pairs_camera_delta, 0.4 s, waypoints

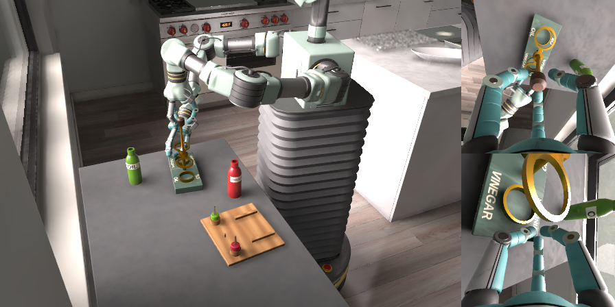R -229 -2 1532, -29 92 -25, -92 -34 -19, 9, tips 0 -12 146, 11 6 147, -11 7 147. L -172 -114 1355, 0 84 55, -44 49 -75, 39, tips 0 28 147, 24 -14 146, -24 -14 146. Base. Camera 880, 0 -84 -55

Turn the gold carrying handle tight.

R: position x=-2 y=+4 z=+6 rotation rx=+0.7 ry=+0.4 rz=+0.1 grip=+4 thumb thumb_x=+0 thumb_y=-7 thumb_z=+3 index index_x=+0 index_y=+0 index_z=+0 middle middle_x=+0 middle_y=+0 middle_z=+0 | L: position x=-1 y=+0 z=+0 rotation rx=+0.0 ry=-53.6 rz=-35.3 grip=-21 thumb thumb_x=+0 thumb_y=-8 thumb_z=-2 index index_x=-9 index_y=+5 index_z=-3 middle middle_x=+9 middle_y=+5 middle_z=-3 | base forward=+0 left=+0 turn_left=+0.0
